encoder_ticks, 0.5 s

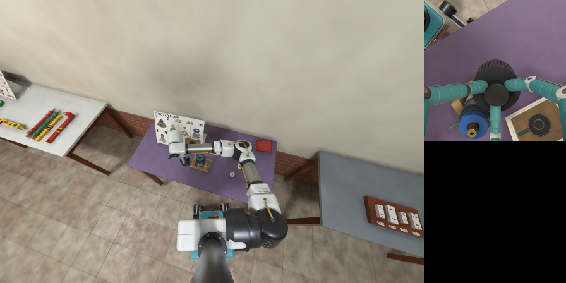R joints 70 1 -84 98 70 -98 81, 454 182 211, 0 0 -100, 97 22 -1, 25, tips 0 -17 199, 17 10 199, -17 10 199. Torso joints 489. Base. Camera 43 -5 1216, 48 -1 -88, -3 -100 0
2840,2059,1089,3160,2848,934,2975,25,0,-17,199,17,10,199,-17,10,199,489,0,0,2048

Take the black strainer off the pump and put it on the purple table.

2744,1964,1002,3010,2742,1033,3019,11,0,8,190,-18,-10,183,16,-9,183,489,0,0,2048
